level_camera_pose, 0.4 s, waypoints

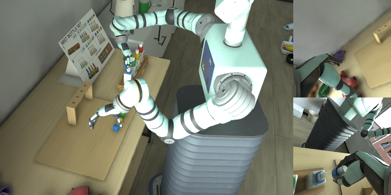R -33 951 1338, -1 100 0, 43 0 -90, 22, tips 12 20 104, 20 55 106, 5 55 104. L -82 823 774, 0 100 0, 100 0 2, 81, tips 13 10 103, 18 -89 104, 3 -89 105. Base. Camera 1926, 5 66 75, 100 -7 0
R492738584499600500543500410022t500500500i500500500m500500500 L480706444500600500600500502081t500500500i500500500m500500500 B500500500

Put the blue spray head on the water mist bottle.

R494740590500600500563500423008t502517495i498490497m500494498 B500499500
